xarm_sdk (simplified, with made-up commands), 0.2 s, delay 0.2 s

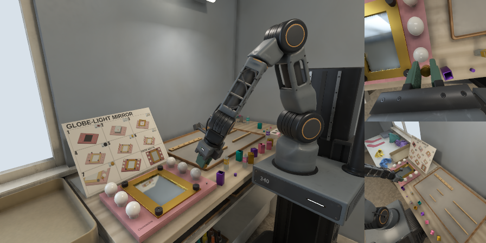R 346 -214 107, 5 -44 -90, -99 -12 0, 22. Base. Camera 818 289 450, -58 -77 -25, -80 61 -3
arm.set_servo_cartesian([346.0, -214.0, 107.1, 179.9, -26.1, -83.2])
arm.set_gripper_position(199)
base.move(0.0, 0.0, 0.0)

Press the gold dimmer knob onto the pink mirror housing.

arm.set_servo_cartesian([354.6, -190.1, 89.3, 180.1, -25.8, -83.2])
arm.set_gripper_position(0)
